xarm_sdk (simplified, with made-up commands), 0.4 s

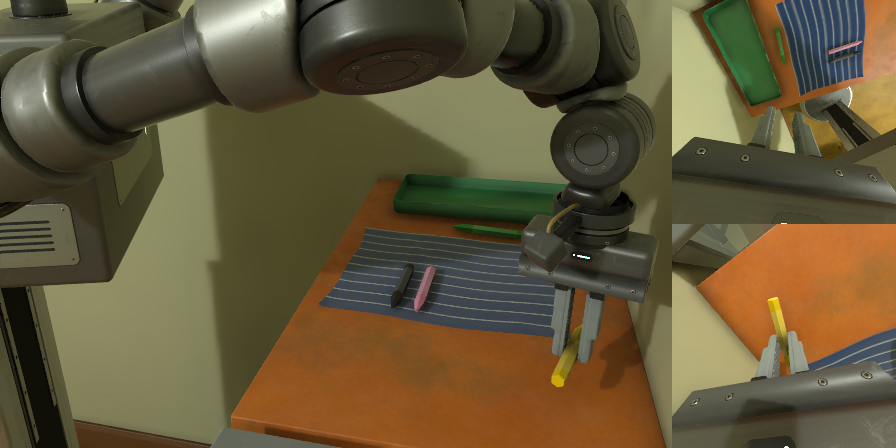R 603 -308 915, 0 0 -100, -81 58 0, 13. L 555 121 1185, 0 0 -100, -79 -62 0, 26. Base. Camera 337 -831 1283, 6 92 -40, 100 -8 -2
right.set_servo_cartesian([602.7, -308.3, 915.2, 180.0, -0.1, -125.8])
right.set_gripper_position(99)
left.set_servo_cartesian([555.5, 120.7, 1185.0, 179.8, 0.1, -51.9])
left.set_gripper_position(198)
base.move(0.0, 0.0, 0.0)

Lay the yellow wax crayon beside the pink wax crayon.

right.set_servo_cartesian([581.0, -211.8, 919.0, 180.2, -0.2, -120.3])
right.set_gripper_position(70)
left.set_servo_cartesian([555.6, 121.3, 1185.0, 179.8, 0.0, -51.9])
base.move(0.1, 0.0, 0.0)
